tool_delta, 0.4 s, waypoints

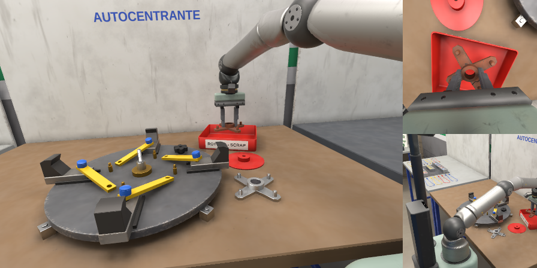R 103 199 761, 0 100 -1, -100 0 -5, 39. Camera 287, -1 30 95, 100 5 0

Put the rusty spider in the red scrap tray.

R486486503500499493462
